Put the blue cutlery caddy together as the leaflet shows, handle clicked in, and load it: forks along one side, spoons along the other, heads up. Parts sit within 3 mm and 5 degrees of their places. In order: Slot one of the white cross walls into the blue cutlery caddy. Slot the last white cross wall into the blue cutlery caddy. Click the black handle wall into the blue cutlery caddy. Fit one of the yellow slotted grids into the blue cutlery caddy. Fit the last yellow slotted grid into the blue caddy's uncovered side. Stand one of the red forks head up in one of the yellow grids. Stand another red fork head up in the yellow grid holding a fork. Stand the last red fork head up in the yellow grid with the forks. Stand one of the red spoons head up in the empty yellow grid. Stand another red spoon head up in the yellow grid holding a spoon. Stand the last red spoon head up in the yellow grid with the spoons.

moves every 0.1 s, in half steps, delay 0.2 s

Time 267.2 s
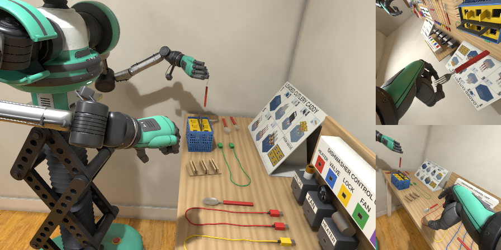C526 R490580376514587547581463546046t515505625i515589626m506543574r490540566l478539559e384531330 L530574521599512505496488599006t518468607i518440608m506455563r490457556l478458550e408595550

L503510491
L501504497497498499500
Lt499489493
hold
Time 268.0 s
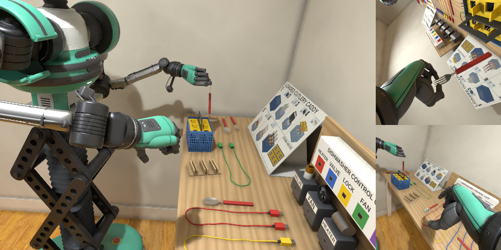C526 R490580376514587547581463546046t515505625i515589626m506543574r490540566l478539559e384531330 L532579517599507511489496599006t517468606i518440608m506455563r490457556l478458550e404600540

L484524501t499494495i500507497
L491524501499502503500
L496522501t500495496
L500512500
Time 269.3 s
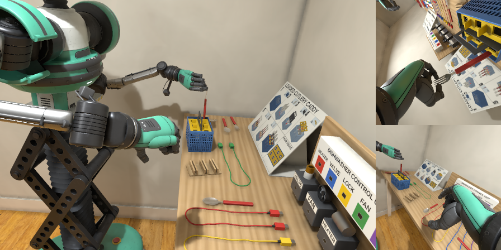C526 R490580376514587547581463546046t515505625i515589626m506543574r490540566l478539559e384531330 L528585517599511508492498600006t517467606i518439608m506455563r490457556l478458550e400599541

L500532500
L500540500
L500552500e489506479
L500558500
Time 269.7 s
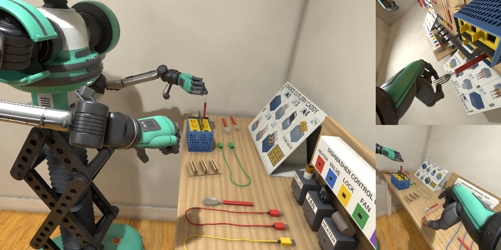C526 R490580376514587547581463546046t515505625i515589626m506543574r490540566l478539559e384531330 L528590516599512508492499600006t517468606i518439608m506455563r490457556l478458550e399599540

L500560500
L500554500
L500544500
L500530500
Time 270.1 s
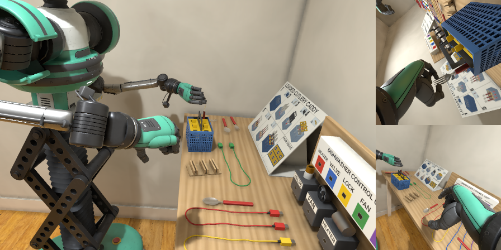C526 R490580376514587547581463546046t515505625i515589626m506543574r490540566l478539559e384531330 L528602516599512508492499600006t517468606i518439608m506455563r490457556l478458550e397600536

L500518500
hold
hold
hold
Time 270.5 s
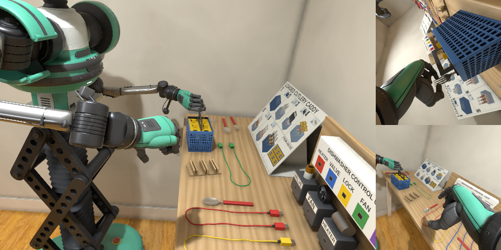C526 R490580376514587547581463546046t515505625i515589626m506543574r490540566l478539559e384531330 L528609516599512508492499600006t517468606i518439608m506455563r490457556l478458550e397601533

hold
Rt500496500i500505500
Rt500490500i500511500
Rt500486499i500514499
Rt500487498i500511498
hold
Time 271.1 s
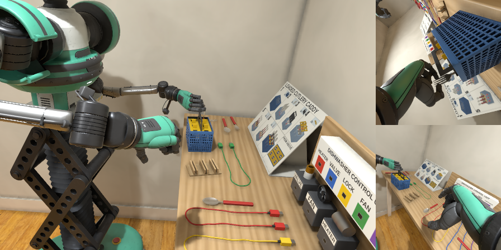C526 R490580376514587547581463546053t515500625i515595626m506543574r490540566l478539559e384531330 L528609516599512508492499600006t517468606i518439608m506455563r490457556l478458550e397601533

Rt500497499
L500500500
hold
R508498505t500510502i500495502 Lt500498499i501504499
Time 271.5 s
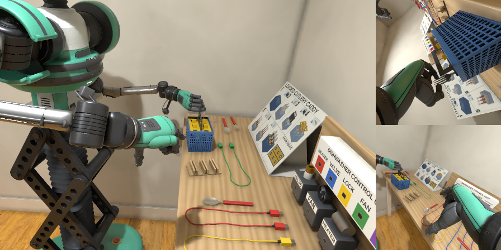C526 R490580376514587547581463546071t515488623i515606624m506543574r490540566l478539559e384531330 L528609516599512508492499600006t517468606i518439608m506455563r490457556l478458550e397601533

R522496512t500515502i500489502 Lt499500500i500501500
R545494528498502501500t500515498i500489501 Lt500501500i500499500
R569492543499504503500t500511495i500489498 Lt500502500i500498500
R585492557499508503500t500509488i500490491 Lt500503499i500498499
R592494564498510504500t501511484i500487484 Lt500503499i500497499
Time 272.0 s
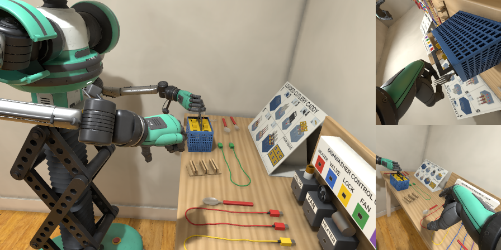C526 R494579378514588546581463545052t515502625i515595626m506543574r490540566l478539559e389533330 L528609516599512508492499600007t516468607i518438609m506455563r490457556l478458550e397601533

R594496570498514504500t501510487i501489485 Lt500508500i499492499m500501504r500501504l500501503
R596500574498516504500t501512493i501490491 Lt500506501m500502507r500501503
R594504575496520505500t500505499i500501500 Lm500502507r500502507l501502506
R590508573497522507500t500504499i501495498m500500499r500500499l501500499e606498534 Lm500500506r500501504l500501503
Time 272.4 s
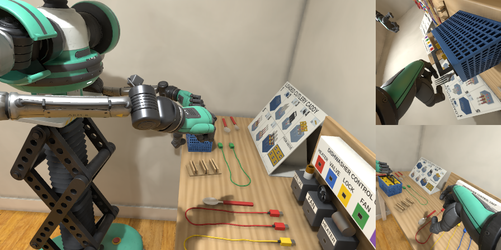C526 R512578391513588545585466541030t516515609i516579611m506543574r490540566l478539559e408538330 L529609516599512508492499600014t516473606i518434608m506455563r490458556l478459551e397601533

R587508572497524507500t500499500i501497499m500501500r500500501l501500500 L498500501m500500505
R584510570495524508500t500502499i500498498r500500501 L496500501r500500502l500500502
R583512572495526508500i500497500m500500501r500500501 L490498499m500500502r500500502
R585514571495530508500t500502500i500497500 L482494498r500500502
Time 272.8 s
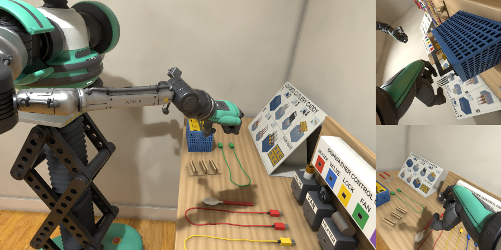C526 R531580405515590542591471529022t517521607i517573608m506543573r490540566l479540559e429539336 L528609516599512508492499600020t516477607i517429608m506457572r490459562l478460556e397601533

R587516575497534509500t500502500 L476484499r500500502l501500502
R588518576495538510500t501505499i501495499m500500499r500500498l500500499 L473472499
R589520578494544513500t501500500i500499500m500501500r500500499l500499500e589500611 L475462498495500503500
R589522578495546515500t500502499i500497499m500500499e585496631 L474462493487500513500
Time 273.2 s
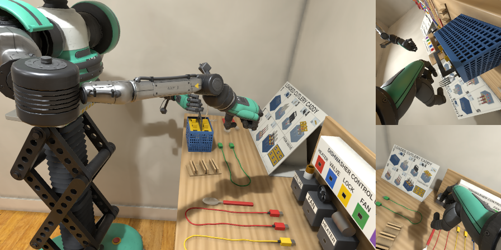C526 R548583420516592537597479511018t516523606i517570607m506543574r490540566l479539559e448540350 L525608516599512508492499600020t516477607i517429608m506457574r490459565l478460558e393600533

R582520571495546515500t500498501i500502501m500500501r500500501l500500501 L473468491476500525500
R570520560494544513500 L471478488466502536500
R550514544495536510500 L471480485458502546500
R528508525496524505500t500499500 L474472481456500553500
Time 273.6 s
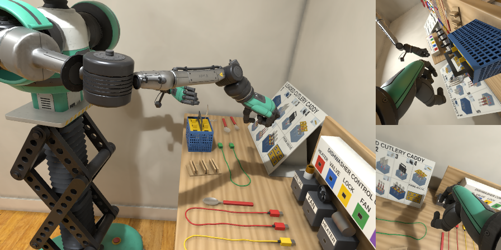C526 R566587435515594530598490482015t517525606i517568607m506544574r490540566l479539559e465540375 L520601515597522507491507599020t516477607i517429608m506457574r490459566l479460559e389597537

R512504507497512502500 L478460481455498556500
L484450479456500557500e547502529
R501500497 L491442479459500558500e564502532
L496438479462500558500
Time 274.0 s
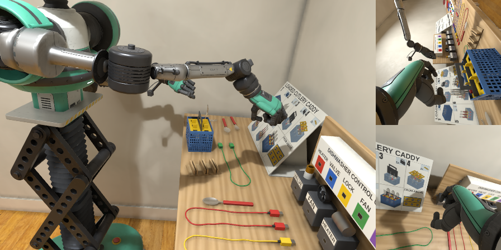C526 R573590442515596525594494465018t517524607i517570608m506544575r490540566l479539560e470540393 L514597511584554495484532593020t516477607i517429608m506457574r490459566l479460559e391596542

L499438477463498557500
L502440475463498557500
L504444469466498558500
L504450466469498556500
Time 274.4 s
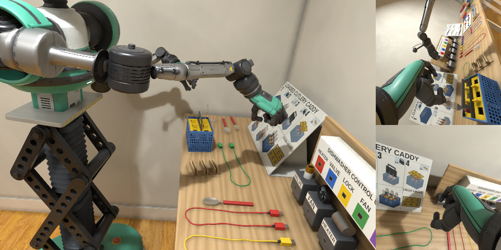C526 R573590441515596524593494465018t517524606i517570608m506544575r490540566l479539560e470540393 L512586506556580477468546583020t516477607i517429608m506457574r490459566l479460559e406595550

L505462463474500555500
L507476460477500553500
L505490461482500545500
L504498466487498535500
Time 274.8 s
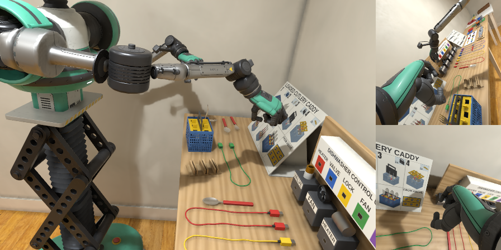C526 R573590441515596524593494465018t517524606i517570608m506544575r490540566l479539560e470540393 L511576499523589460448546572020t516477607i517429608m506457574r490459566l479460559e423591555

L503502479493498522500
hold
hold
hold
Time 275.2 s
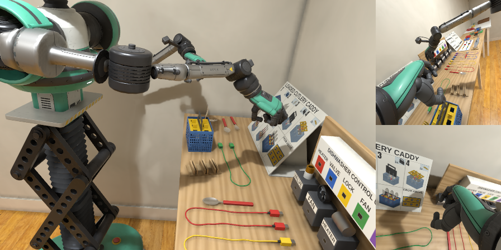C526 R573590441515596524593494465018t517524606i517570608m506544575r490540566l479539560e470540393 L511575492500587452436537568020t516477607i517429608m506457574r490459566l479460559e432588556

hold
B500500501
B501499507
B504498518
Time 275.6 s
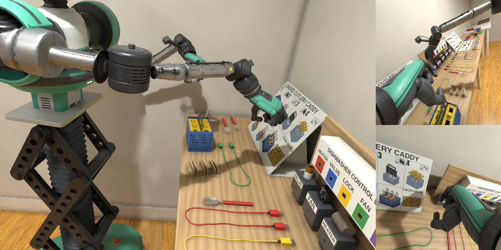C526 R573590441515596524593494465018t517524606i517570608m506544575r490540566l479539560e470540393 L511575492499587451436537567020t516477607i517429608m506457574r490459566l479460559e432588556

B508496532
B512494545
B514493557
B517492566
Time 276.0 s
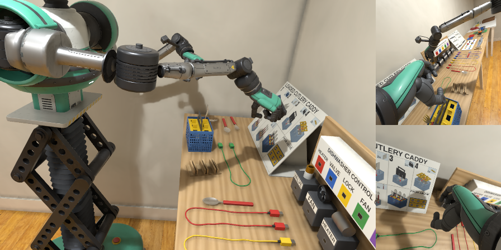C526 R575589451514596525595494471018t517524606i517570608m506544575r490540566l479539560e474540395 L510575497503587451432537563020t516477607i517429608m506457574r490459566l479460559e429588556

B518491573
B520491578
B520491581
B520491580
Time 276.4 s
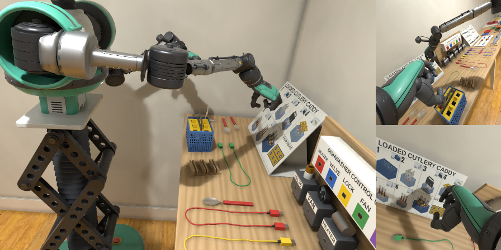C526 R580590480509596527599494490018t517524606i517570608m506544575r490540566l479539560e490540405 L508575513512587453421537549020t516477607i517429608m506457574r490459566l479460559e417588555

B519491577
B518491572
B516492564
B513493554
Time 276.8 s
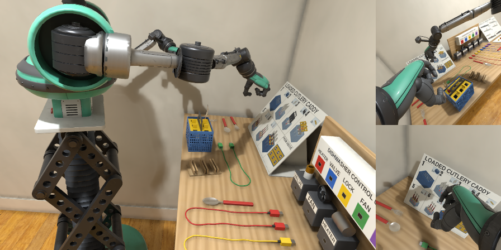C526 R578590514502596529599494512018t517524606i517570608m506544575r490540566l479539560e507540422 L501575531522587456412537530020t516477607i517429608m506457574r490459566l479460559e402589552

B510495542
B507496530
B504498516
hold
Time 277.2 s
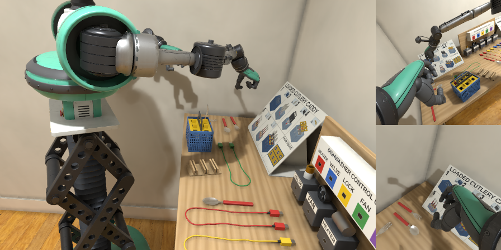C526 R573590536498596529596494526018t517524606i517570608m506544575r490540566l479539560e517540436 L494575541528587460409537517020t516477607i517429608m506457574r490459566l479460559e392589547

hold
hold
hold
hold
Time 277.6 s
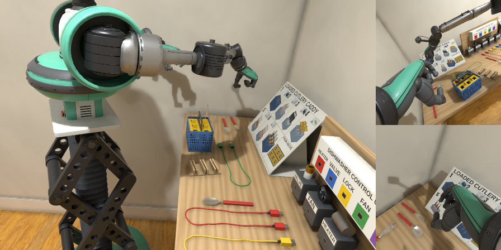C526 R572590539498596529596494528018t517524606i517570608m506544575r490540566l479539560e518540438 L493575542529587461409537516020t516477607i517429608m506457574r490459566l479460559e391589546

hold
R500508500e500520500 L500508500e497504502
R500520500e500544500 L500518500e494514506
R497536499e502564499 L500532500e494528509
R500544500e502574499 L500542500e495538508
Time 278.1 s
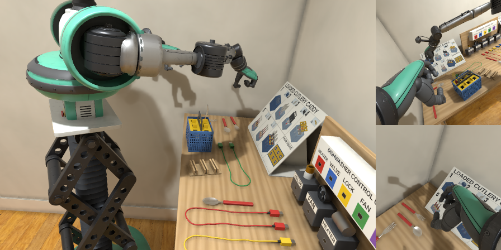C526 R572590539498596529596494528018t517524606i517570608m506544575r490540566l479539560e518541438 L493576542529587461409537516020t516477607i517429608m506457574r490459566l479460559e391589546

R501554502e502580499 L500554500e493542504
R500556500e501578502 L500556500e492544503
R498550501500500500500e503570501 L500548500e496542505
R500542500e504564499 L500542500500500500500e499542506
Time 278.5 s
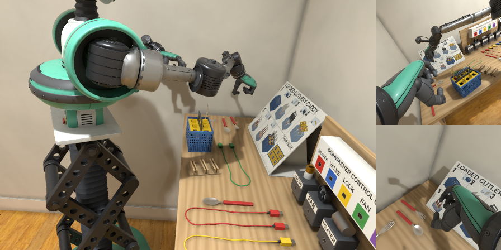C526 R572599539498596529596494528018t517524606i517570608m506544575r490540566l479539560e518555438 L493585542528587460409537516020t516477607i517429608m506457574r490459566l479460559e389595547

R500542500e504562499 L500542500e499542506
R500544500e504562499 L500544500e498542504
R500542500e507560500 L500542500e499540506
R500544500e507562500 L500542500e501542504
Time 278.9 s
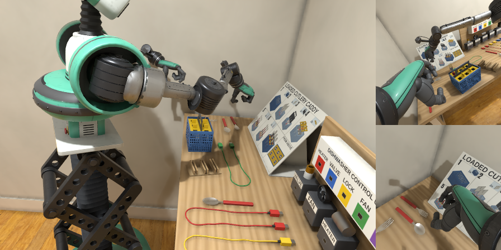C526 R572609539498596528596494528018t517524606i517570608m506544575r490540566l479539560e519569438 L493595542528587460408537516020t516477607i517429608m506457574r490459566l479460559e388604548

R500542500e507564500 L500542500e501544504
R500544500e506566501 L500542500e501544504
R500542500498500501500e506564501 L500542500e501542504
R500542500e506566501 L499542498e501544504
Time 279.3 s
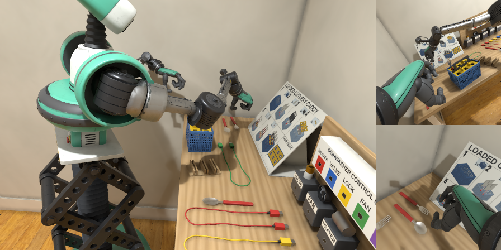C526 R572619539498596529596494528018t517524606i517570608m506544575r490540566l479539560e520582438 L493604542528587460408537516020t516477607i517429608m506457574r490459566l479460559e388613549

R498542501e506570501 L499544498e501546504
R498544501e506574501 L500544500e501546504
R498538501e504574502 L500542500e502544506
R499532498502500499500e503574505 L499534498e503542508
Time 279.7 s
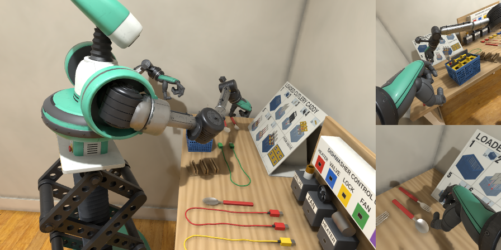C526 R572628539497596528596495528018t517524606i517570608m506544575r490540566l479539560e522596438 L493613542528587460408537516020t516477607i517429608m506457574r490459566l479460559e388622549

R499520498e499562506 L499522498e503534508
R500504500e494538509 L499506498e502516506
Re493514507
R497498499
